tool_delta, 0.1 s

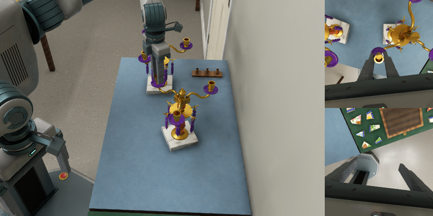R -258 641 384, 0 100 0, -50 0 -87, 128. L -13 812 969, 5 100 -5, 45 -6 -89, 28. Base. Camera 1821, 0 71 71, 100 0 0

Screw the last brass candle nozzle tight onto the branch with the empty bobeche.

R500500500 L500500500500500575495 B500500500
